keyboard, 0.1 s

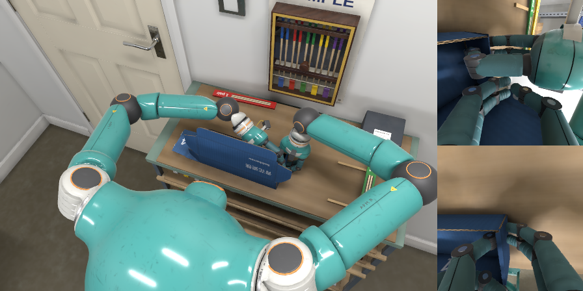R 130 971 551, -15 99 -1, 91 13 -40, 0, tips 0 -18 144, 12 -1 144, -12 -1 144. L 101 904 511, 64 51 -58, 47 -85 -23, 0, tips 0 9 143, 12 -7 145, -12 -6 145. Base. Camera 1855, -8 83 55, 100 9 0

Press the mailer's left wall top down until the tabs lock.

R> x1 L> d1 z3 thumb 0 1 1 index 0 -4 0 middle 0 -3 1
